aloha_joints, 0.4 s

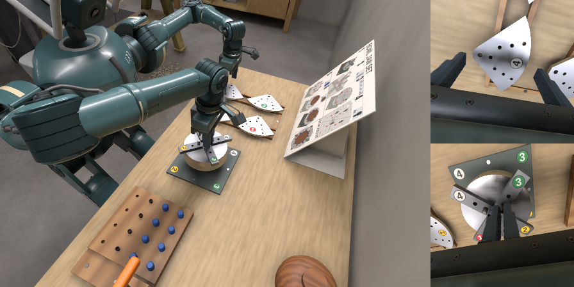R joints 123 15 -108 96 -59 80 -107, 413 -15 120, 0 0 -100, 0 -100 0, 6. L joints 137 85 -127 125 -82 96 -140, 331 365 58, 0 1 -100, 1 -100 -1, 110. Torso joints 255. Base. Camera 592 -429 617, -24 62 -75, 91 40 5
[2.389, 1.490, -2.217, 2.185, -1.430, 1.677, -2.451, 1.00, 2.147, 0.269, -1.887, 1.674, -1.026, 1.397, -1.875, 0.06, 0.255, 0.000, 0.000, 0.000]

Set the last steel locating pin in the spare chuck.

[2.389, 1.490, -2.217, 2.185, -1.429, 1.677, -2.451, 1.00, 2.145, 0.267, -1.886, 1.669, -1.025, 1.400, -1.878, 0.20, 0.255, 0.000, 0.000, 0.000]
